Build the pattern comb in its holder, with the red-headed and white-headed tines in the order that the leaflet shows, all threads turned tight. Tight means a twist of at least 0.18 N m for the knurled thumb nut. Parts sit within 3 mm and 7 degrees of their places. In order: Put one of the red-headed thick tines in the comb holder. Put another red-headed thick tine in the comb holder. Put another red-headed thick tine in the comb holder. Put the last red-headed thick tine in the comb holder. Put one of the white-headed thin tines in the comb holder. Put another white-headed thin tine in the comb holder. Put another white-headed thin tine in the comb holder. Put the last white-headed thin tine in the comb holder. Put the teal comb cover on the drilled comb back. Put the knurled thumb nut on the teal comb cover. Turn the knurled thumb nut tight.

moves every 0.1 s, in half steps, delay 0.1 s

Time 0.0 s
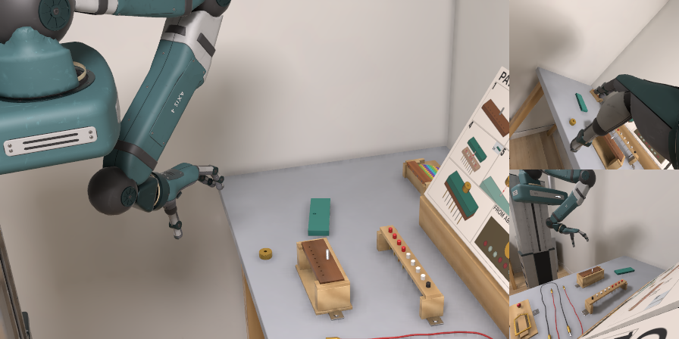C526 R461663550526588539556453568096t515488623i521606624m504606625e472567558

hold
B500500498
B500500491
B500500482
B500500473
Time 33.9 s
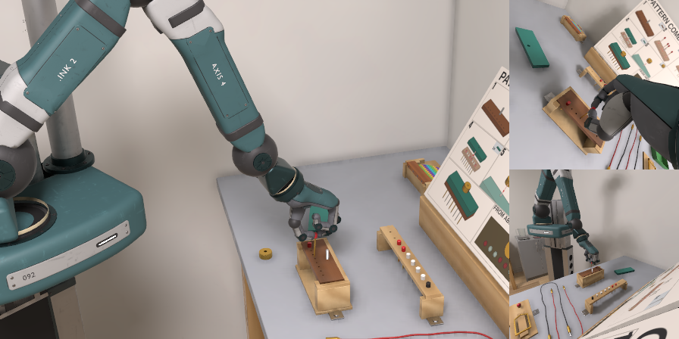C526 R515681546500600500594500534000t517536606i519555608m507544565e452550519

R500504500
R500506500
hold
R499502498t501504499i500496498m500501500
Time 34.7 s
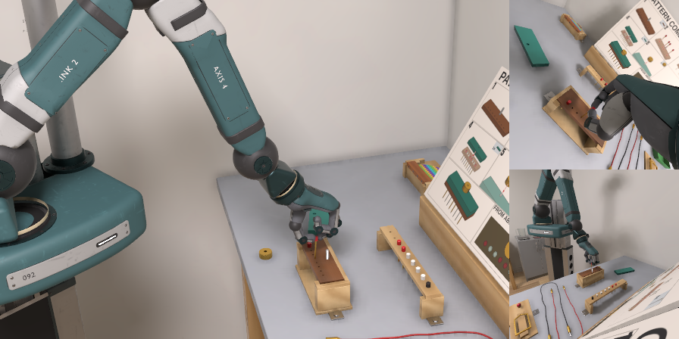C526 R515682546500600500594500534000t518536607i519555608m507545565e453551519

R494502494i501495497
R495508496
R499516498m500500499
R500520500497496499500
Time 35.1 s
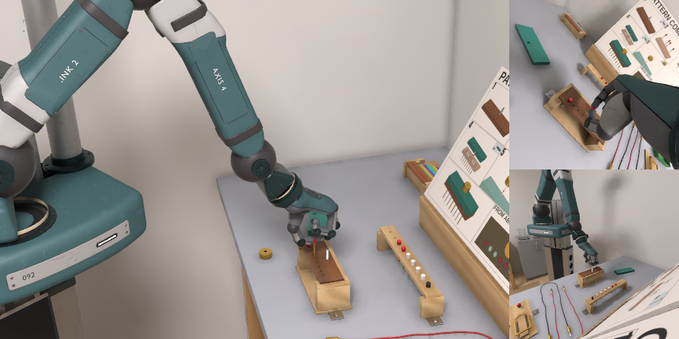C526 R514684545500600500594500534000t518536607i519555607m507545563e454552519

R500522500496494498500
R497522499496494498500
R499522498
R500520500
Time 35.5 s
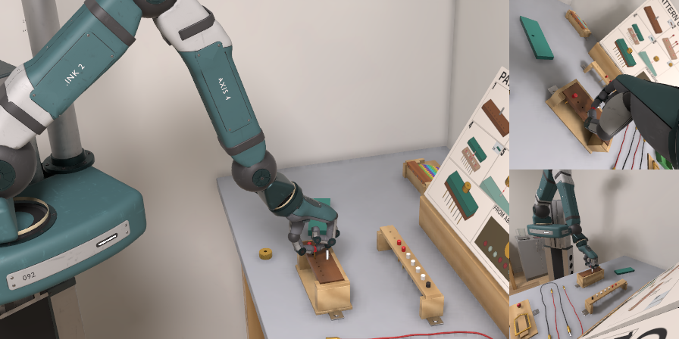C526 R514689545501600497593500538000t518536607i519555607m507545563e457555521

R500516500500498500500
R500510500
R500504500500500500500
hold
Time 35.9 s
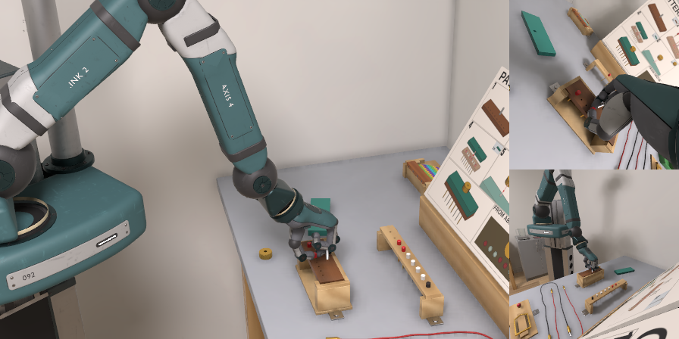C526 R515691545501600497592500538000t518536607i519554607m507545563e458557521

hold
R500500500
hold
hold
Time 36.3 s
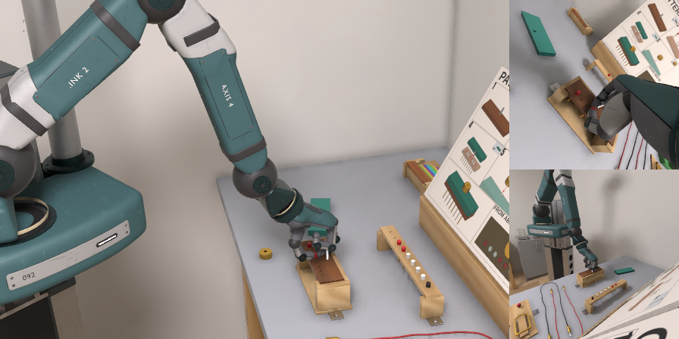C526 R515691545501600497592500538000t518536607i519554607m507545563e458557521

hold
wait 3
Rt500506497i501495498
Rt500504498i501497498
Rt500501500i500499500
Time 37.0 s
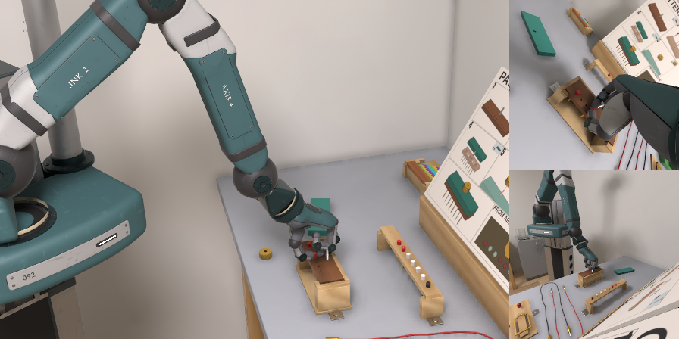C526 R515691545501600497592500538000t518536607i519555608m507545563e458557521

R497502499t501498500i500501500
Rt500496501i499503500
Rt500495501i499504499
Rt500497500
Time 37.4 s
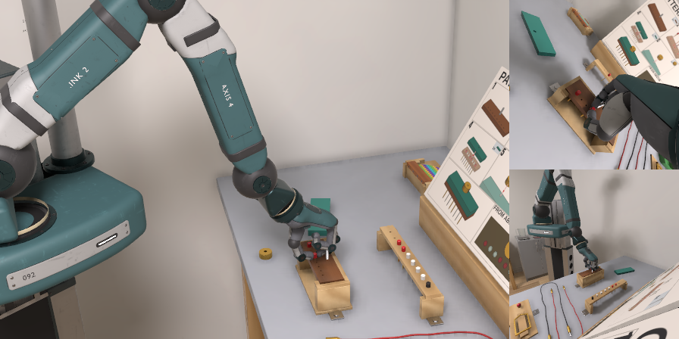C526 R514691545501600497592500538002t518533607i518557608m507545563e458557521

Rt500500499i500502500
hold
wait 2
R500496500
R500478500
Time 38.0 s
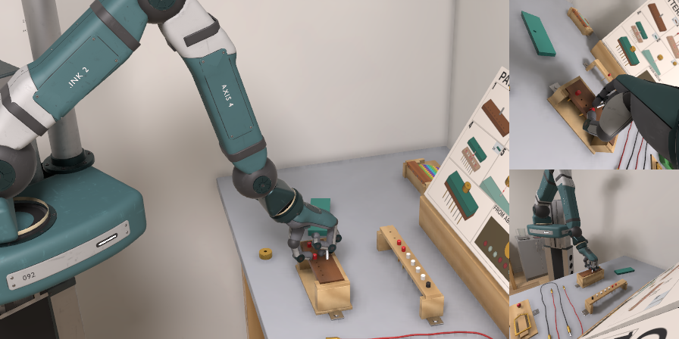C526 R514691545501600497592500538004t518533607i518559607m507545563e458556521

R506462501i500501500
R524456508m500499505
R549464515501502502500m500499506
R573484523501504502500i500501500m499500506
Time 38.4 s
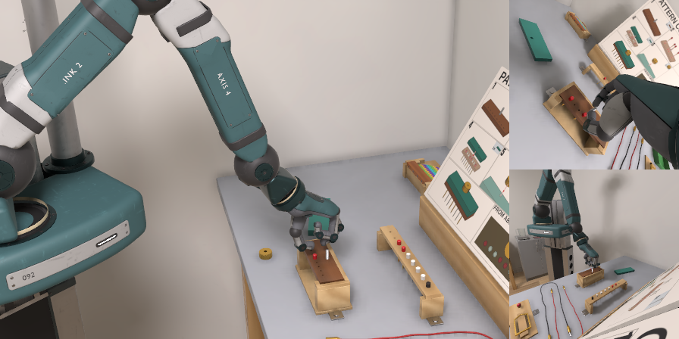C526 R520683547501600497593500537004t518533607i518560607m507544567e455553520

R588502527503504501500m499500506
R592506530m500500505
R592506530502502499500m500500502
R591508528502504499500m500500502
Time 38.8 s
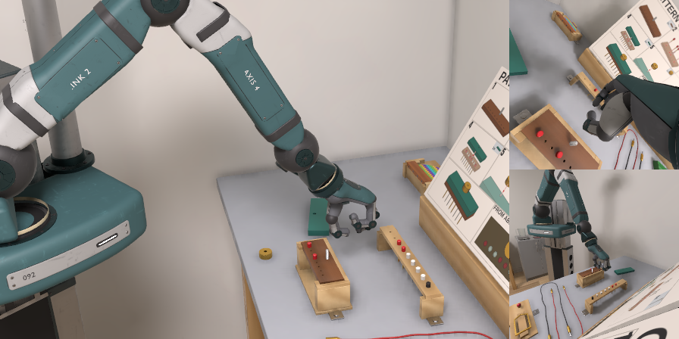C526 R540684553500600498594501535005t518533607i518561607m506544573e462562522

R586514527502504499500
R565528521502502499500
R543540514502502499500
R521538505
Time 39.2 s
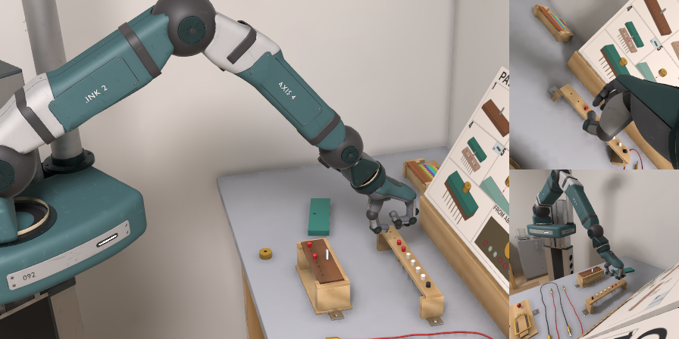C526 R554688558499600499594501534005t518533607i518561607m506543574e469575524

R506532501
R500526500
R500518500
R499510498
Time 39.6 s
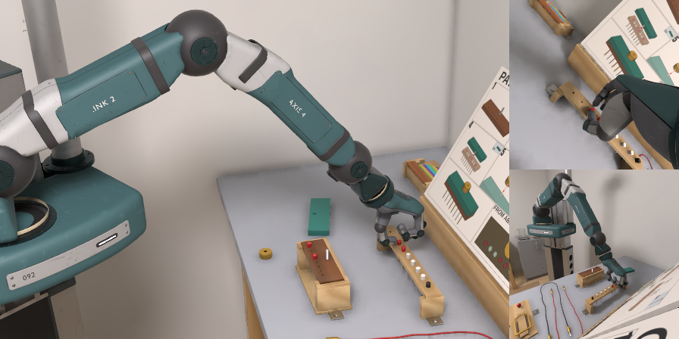C526 R556695558500600500594500533005t518533606i518561607m506543574e471580525

R497504499
Ri499500501
hold
hold
hold
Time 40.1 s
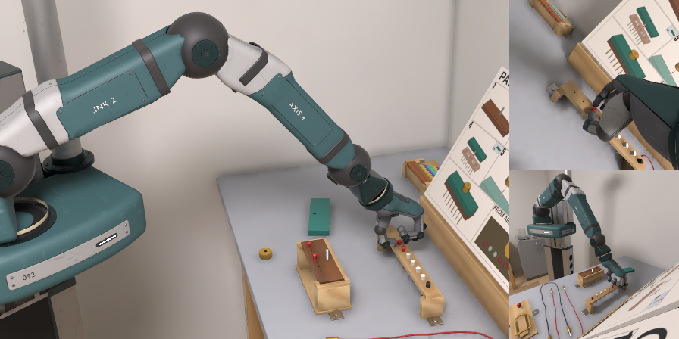C526 R556695558500600500594500533004t518533606i518561607m506543574e471580525

Rt499505500i500496501
Rt500505500
Ri501495500
Rt500497500i500495500
Ri500497500
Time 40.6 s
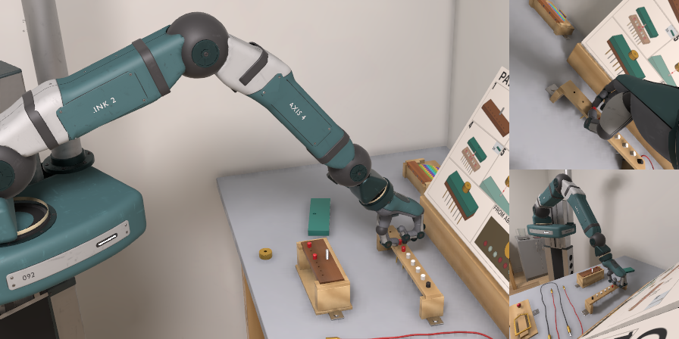C526 R556695558500600500594500533000t518536607i519557608m506543574e471580525

Rt500500498i500499499m500500499
Rt501503498i501498498m500500497
Rt501504499
Rm500500497
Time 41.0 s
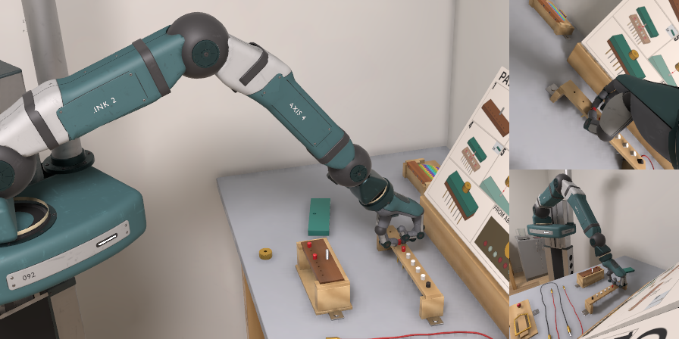C526 R556695558500600500594500533000t518535605i519555606m506543572e471580525

Ri500498500m500500497
Rt500502499m500500497
R499502498m500500497
R499498498m500500497
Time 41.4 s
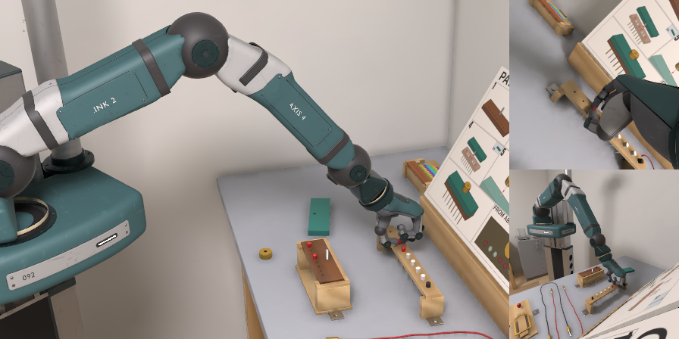C526 R555695558500600500594500533000t518536606i519555607m506544568e471580525

R499486498
R499472498t500503499i500497499m500501498
R499458498
R498444501
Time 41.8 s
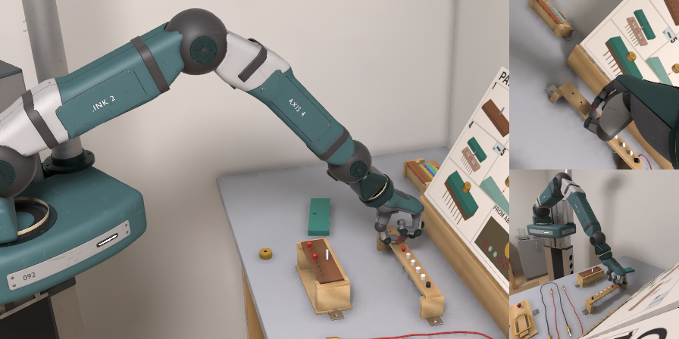C526 R555690558500600500594500533000t518536606i519555607m506544565e470576524

R494430499
R481424493
R452442482
R423468472
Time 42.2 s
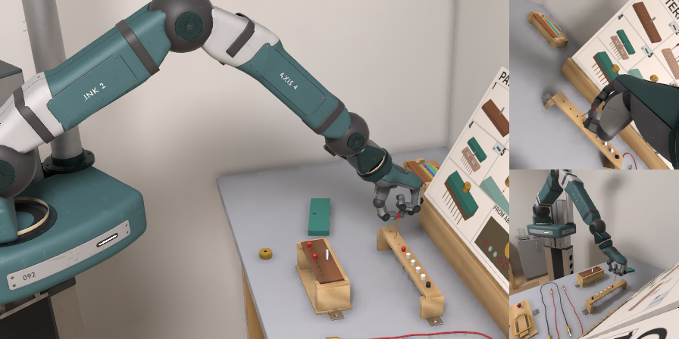C526 R550675556500600500594500533000t518536606i519555607m506545565e463563522

R410488466
R406500464
R406504464
R410504466
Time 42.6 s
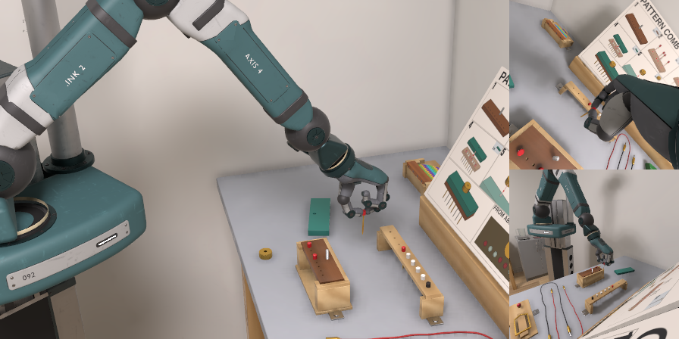C526 R533674550501600500594500533000t518536606i519555607m506545565e454551518

R421504471
R436502476
R454502482501502502500
R471502488
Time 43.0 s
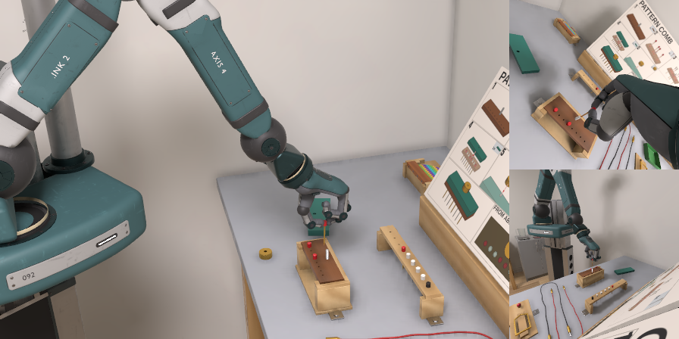C526 R517674544501600500594500533000t518536606i519555607m506545565e448545516

R485500496
hold
hold
hold
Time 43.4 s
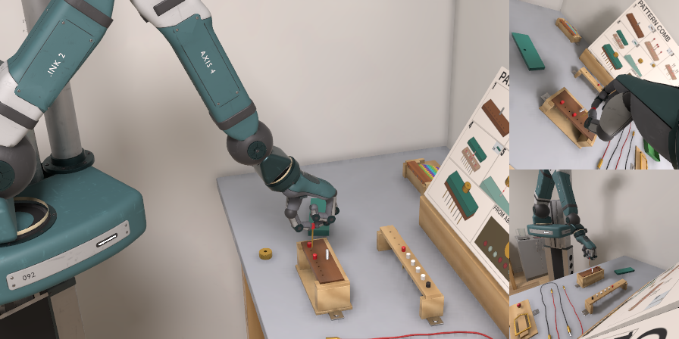C526 R514674543500600500595500532000t518536606i519555607m506545565e447545516

hold
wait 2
R496510498
R492520498
R497520499
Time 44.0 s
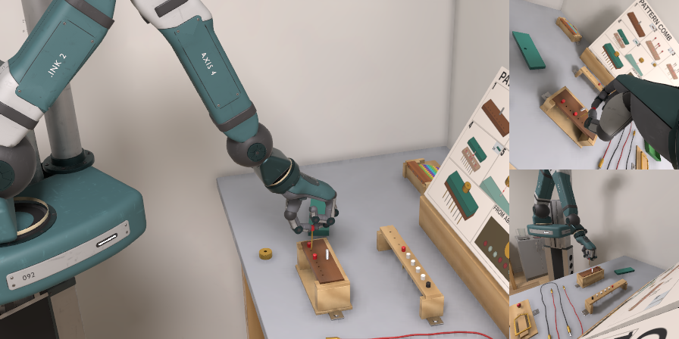C526 R513677543500600500595500532000t518536606i519555607m506545565e449546517

R506516498
R508514497
R508512497
R507508496500500500500
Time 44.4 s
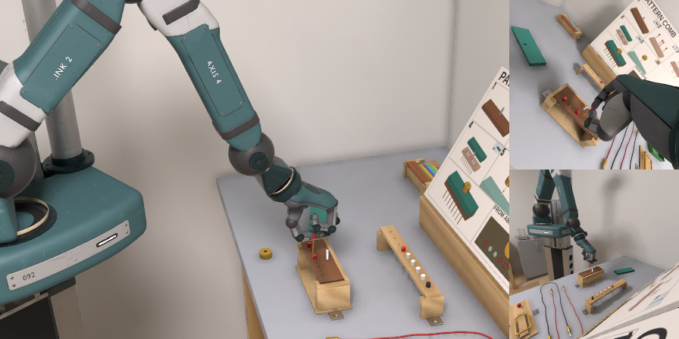C526 R514680543500600500595500532000t518536606i519555607m506545565e451548517

R505508497
R503506498
R503504498
R502504499
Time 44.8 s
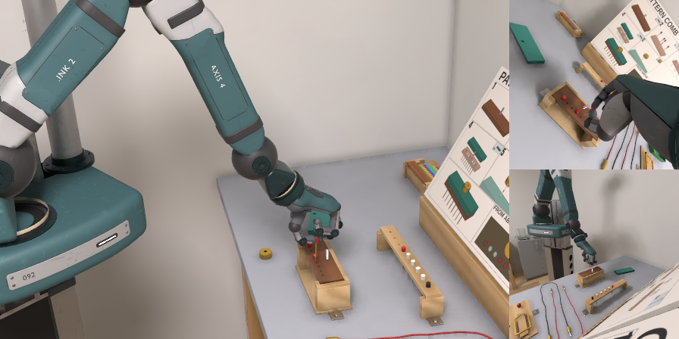C526 R515681542500600500595500532000t518536606i519555607m506545565e453549517

R502504499
R500504500
R500506500
hold
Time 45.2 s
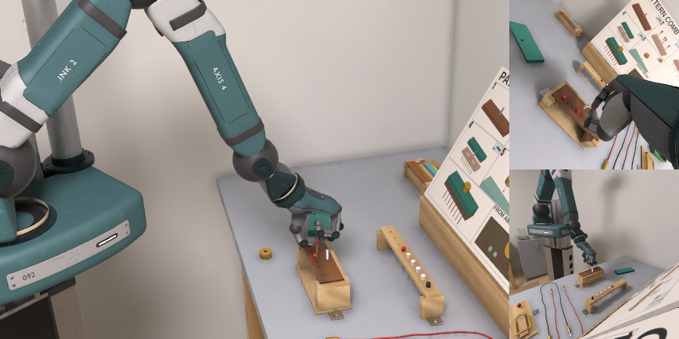C526 R515683542500600500595500532000t518536606i519555607m506545565e453550517

hold
hold
R498500497500502500500i501496498m500500499
R497502495t500504498
R496508498503504501500m500500498
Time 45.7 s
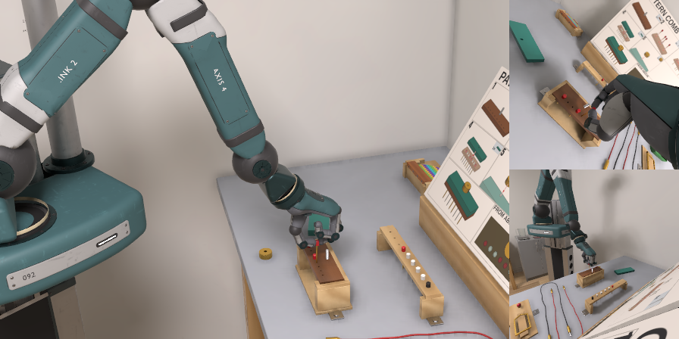C526 R515683542500600500595500531000t518536606i519555607m506545564e454550517

R497514499506510501500
R499516498512518504500
R499516498517524503500
R498514497519526504500
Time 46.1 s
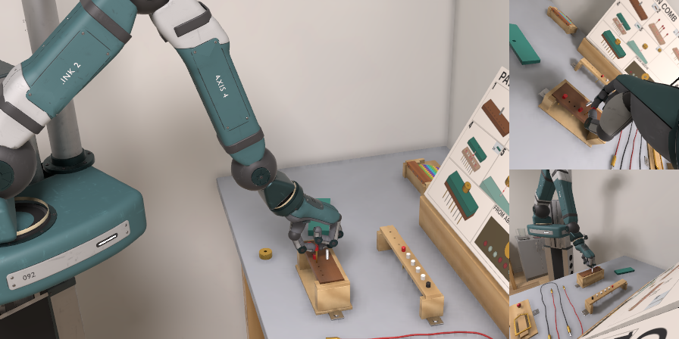C526 R515686542498600509598500519000t517536606i519555607m506545563e456553518

R498514497519528504500
R499514498520526501500
R499516498517522501500
R499518498510514501500
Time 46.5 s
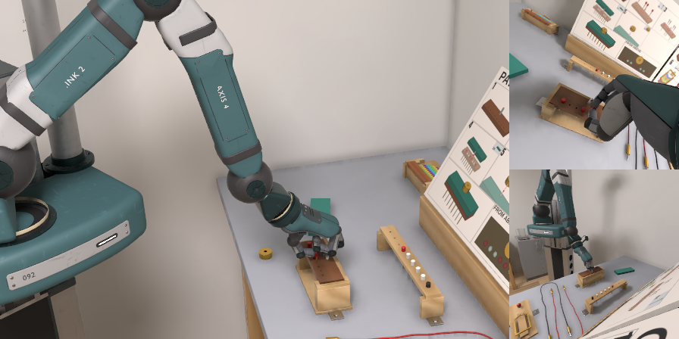C526 R515689542500597523600500500000t517536606i519555607m506545563e458556518

R499518498504506499500
R498512501
R498504501
hold
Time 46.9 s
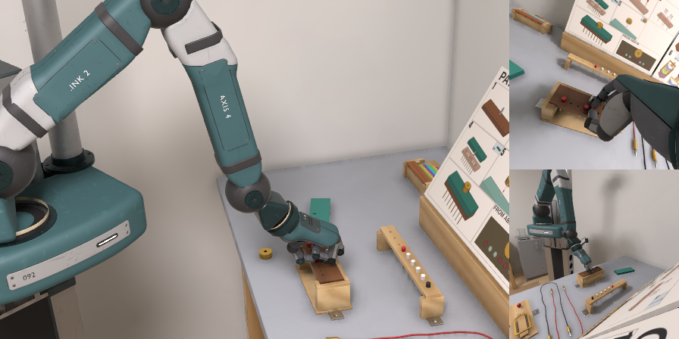C526 R515692542501597525600500497000t517536606i519555607m506545563e460558518

R499500498
Rt500503499
Rt500501500i500499500
Rt500499500i500501500
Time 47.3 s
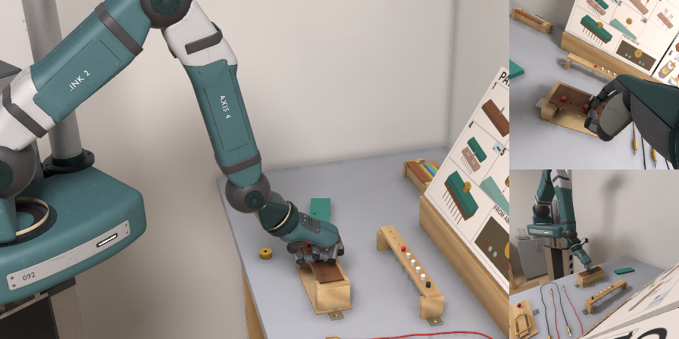C526 R515692542501597525600500497000t517536606i519555608m506545563e460558518

Rt500497500i500503500
Rt500496500i500503499
hold
Rt501500500i499503500m500499504
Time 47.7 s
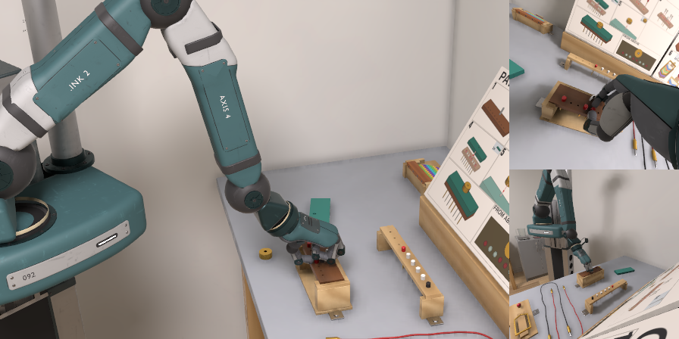C526 R515692542501597525600500497005t517532606i519558607m506544563e460558518

R500498500t500501500i499503501m500500506
R500494500t500501500m500500506
R500478500m500500506
R504462502m500499505
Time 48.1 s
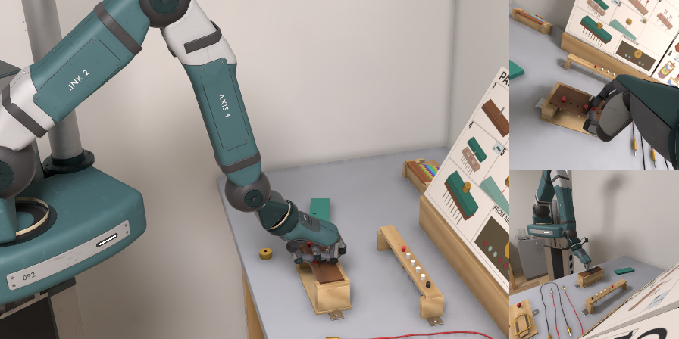C526 R515690542501597525600500497004t517533606i518561608m506544570e459556518

R523458506496494501500
R549462513490488499500m500500502
R574480520486484500500
R589498525486482500500
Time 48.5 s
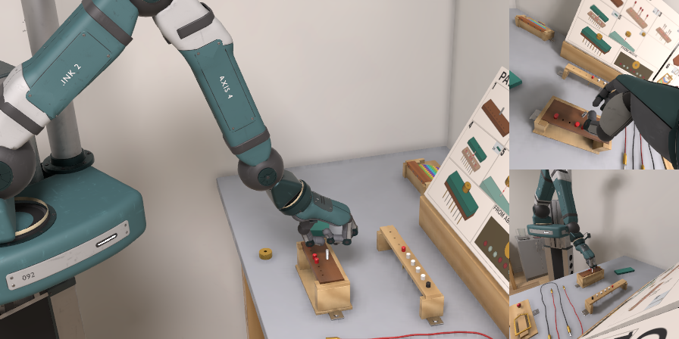C526 R525682544499598519600500505004t517533606i518561608m506543574e457554517

R593506524484480498500
R593506524486480497500
R593506524486482497500
R588510523488482496500
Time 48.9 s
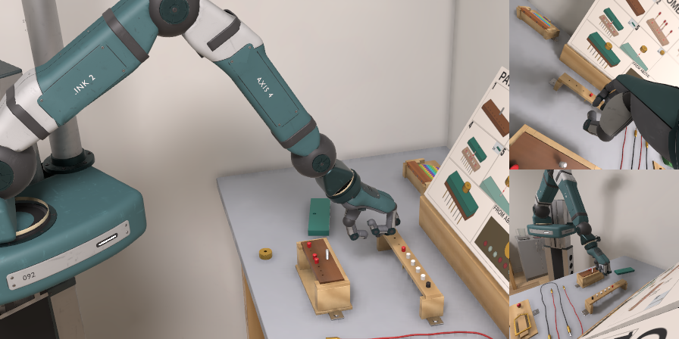C526 R545684550497600507598501520004t517533606i518561608m506543574e465564520

R568526519489484495500
R547540512491486494500
R522540504495492496500
R506532501
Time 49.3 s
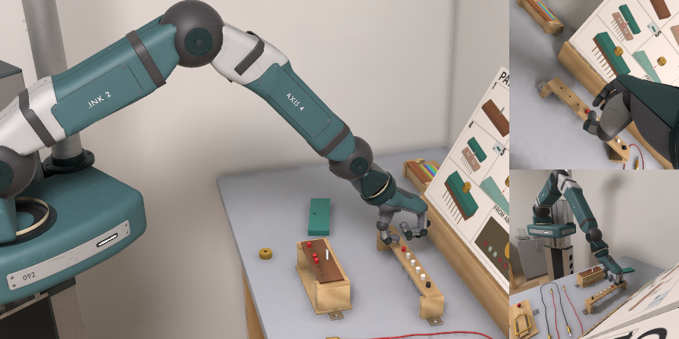C526 R556691552499600500596501529004t517533606i518561608m506543574e471576522

R500524500
R499520498
R500512500
hold
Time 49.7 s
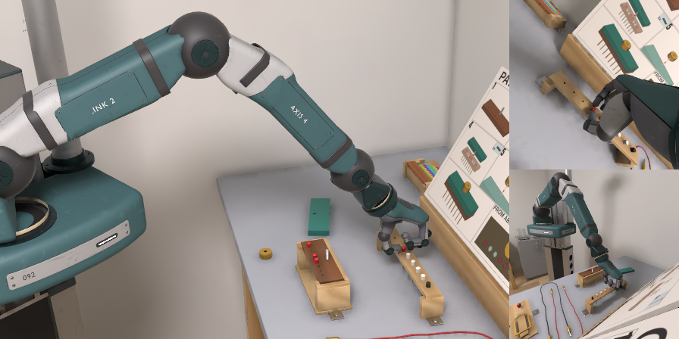C526 R557695552500600500596500529004t517533606i518560607m506543574e472579522

hold
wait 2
Rt500504500i500496501
hold
Ri500496501
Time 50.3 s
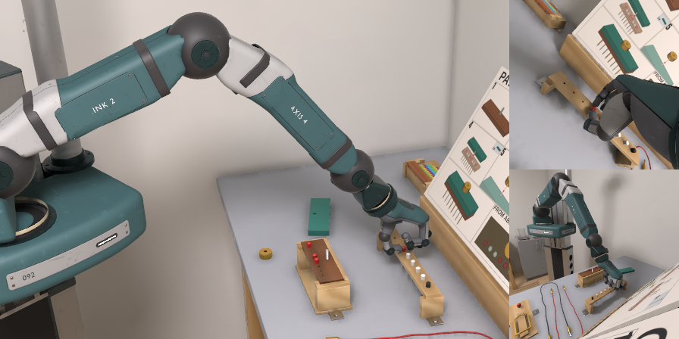C526 R557695552500600501596500529000t517536606i518558607m506543574e472579522

Rt500498500i500496500
Ri500495500
Rt500499500i500499500
Rt501503498i500499499m500500499
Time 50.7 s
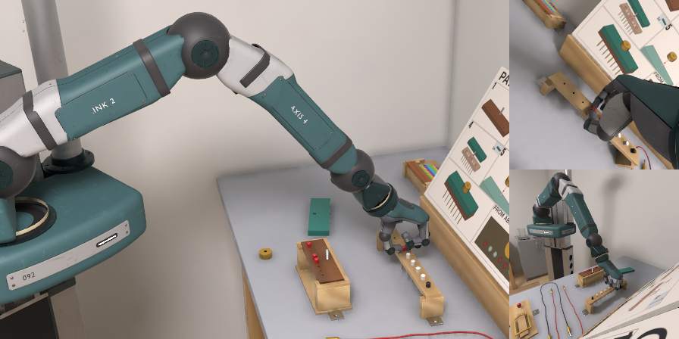C526 R557695552500600501596500529000t517534606i519555607m506543574e472579522

Rt501504498m500500497
Rt500505498i500498499
Rt500503499m500500497
Rm500500497
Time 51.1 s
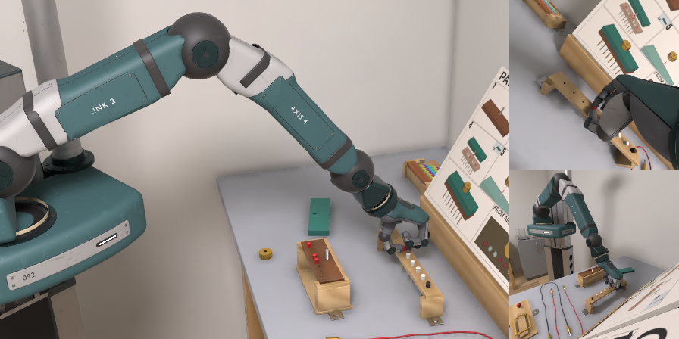C526 R557695552500600501596500529000t518536605i519555607m507543571e472579522

R499500498m500500497
R499494498m500500497
R499482498m500500497
R499466498
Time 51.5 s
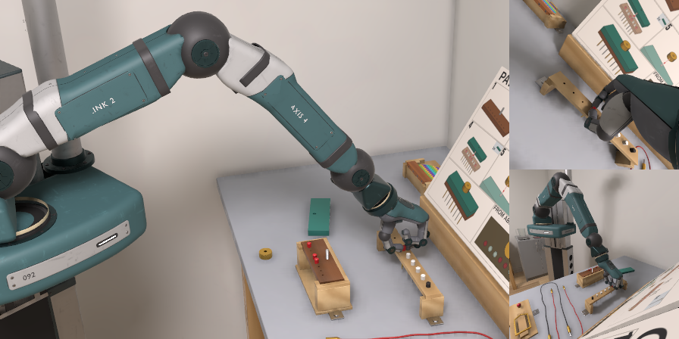C526 R557692552500600500596500529000t518536605i519555607m507544566e471578522

R497452499
R494438499m500501498
R492420496
R471428486
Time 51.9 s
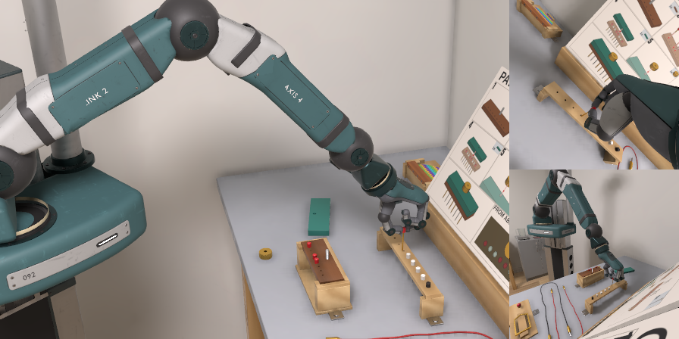C526 R555678551500600500596500529000t518536605i519555607m507544564e467568520

R439454471
R417480459498502501500
R409494455
R409502455501504502500
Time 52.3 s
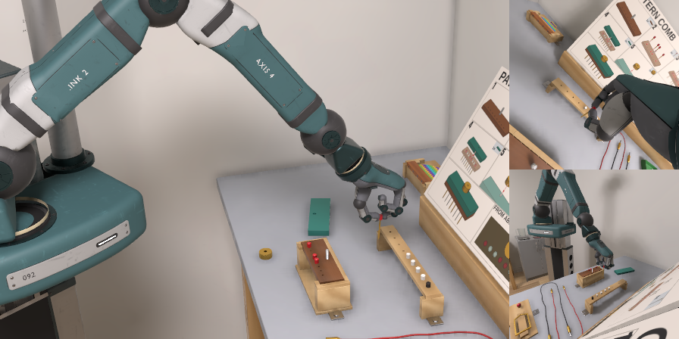C526 R537674543501600500596499528000t518536605i519555607m507545564e458554516

R409504455501504502500
R417504459498504501500
R428504464
R445504472499502503500
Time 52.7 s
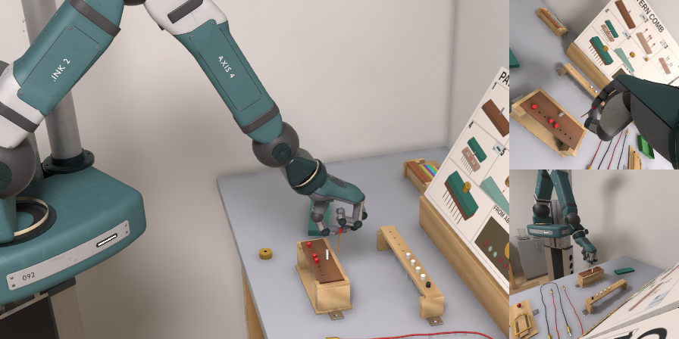C526 R521674535501600500597499526000t518536605i519555607m507545564e450546513

R462502480
R478500488500502500500
hold
hold
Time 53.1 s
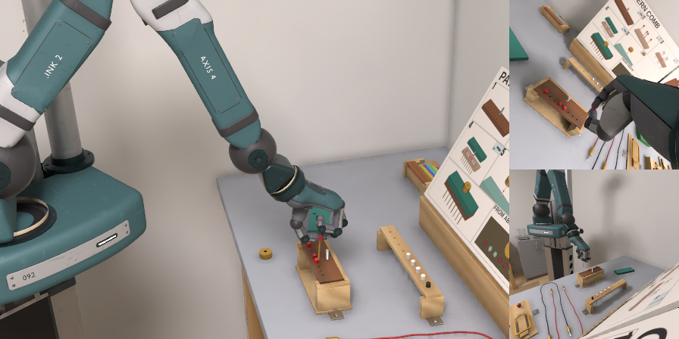C526 R516674533500600500597499524000t518536605i519555607m507545564e448544512

R500500500
hold
hold
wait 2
R496510501
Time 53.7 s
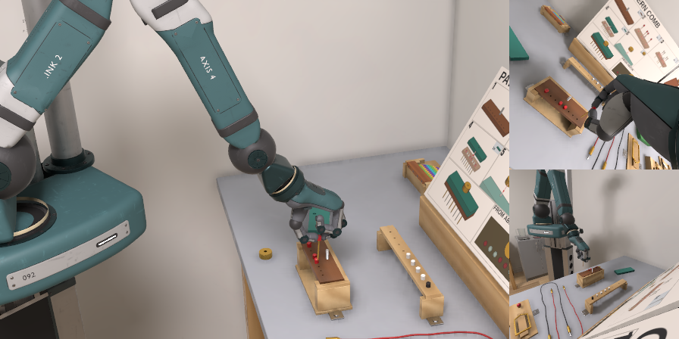C526 R516674533500600500597500524000t518536605i519555607m507545564e448544512

R494520502
R500520500
R506516498
R508514497
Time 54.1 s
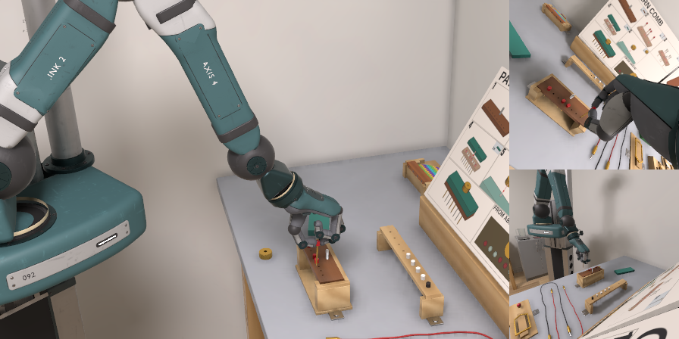C526 R516678533500600500597500524000t518536605i519555607m507545564e451547512

R507512496
R505510497
R505508497500502500500
R503506498
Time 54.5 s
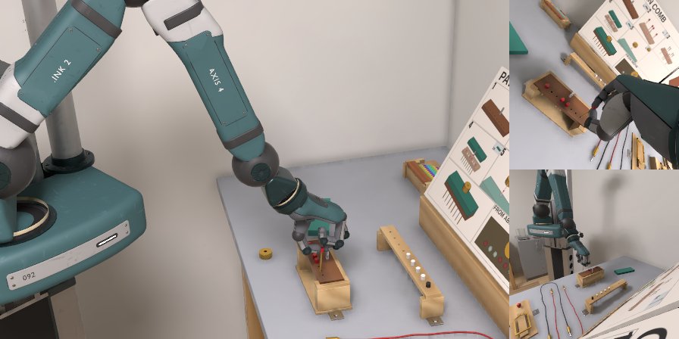C526 R517681532500600500597500524000t518536605i519555607m507545564e453549512

R503504498
R502504499
R500504500
R500504500
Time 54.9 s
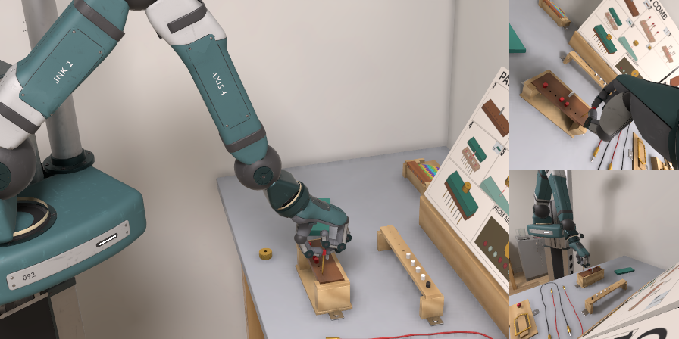C526 R518682532500600500597500524000t518536605i519555607m507545564e454549512

R500504500
R500504500
hold
hold
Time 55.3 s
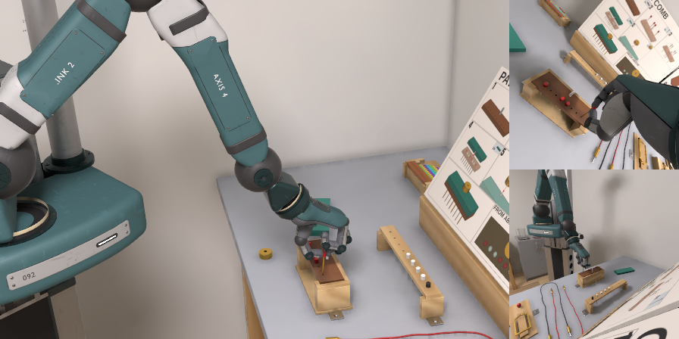C526 R518683532500600500597500524000t518536605i519555607m507545564e455550513

hold
R496500498t501504499i501496499
R494502494m500500499
R495508496i501496498
R497514499t500505498i500495498
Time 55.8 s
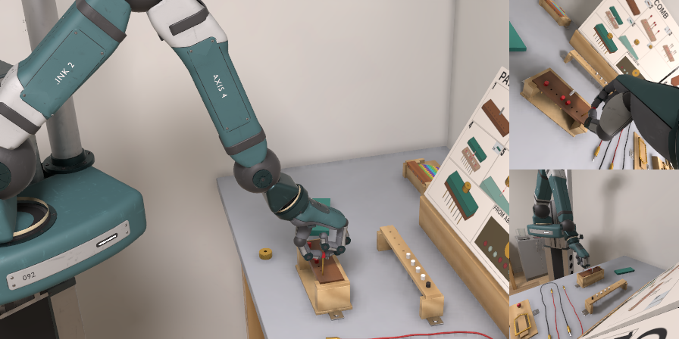C526 R517683531500600500597500523000t518536606i519555608m507545564e455550512

R500520500
R500522500
R499522498
R499522498
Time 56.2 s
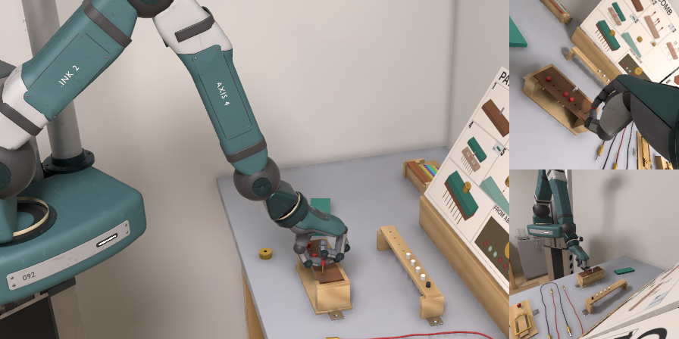C526 R517687531500600500597500523000t517536606i519555608m507544563e458554513

R500520500
R500518500
hold
hold
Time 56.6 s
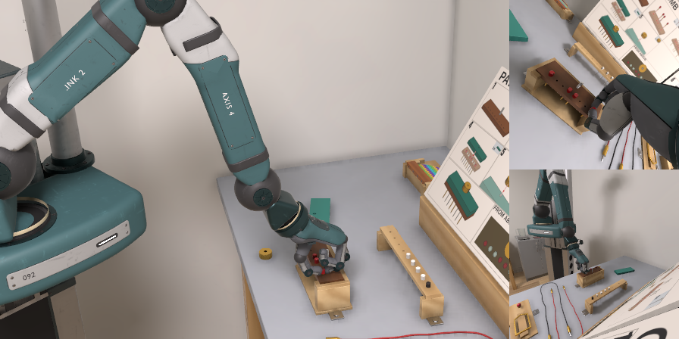C526 R517692531500600500597500523000t517537606i519555608m507544563e460556514

hold
Rt500502499i500498499
Rt500500499i500499500
Rt500498500i500502500
